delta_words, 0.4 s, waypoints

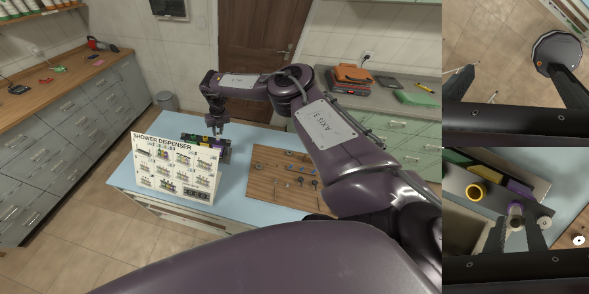R -15 554 525, 0 100 1, 95 0 33, 25. L -541 293 37, 0 100 0, 95 0 30, 110. Base. Head -17 52. Camera 750, 0 79 61, 100 0 0

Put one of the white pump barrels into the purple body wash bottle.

R left 1 down 10 close 25 L right 0 tipaway 0 B500500500 E501500
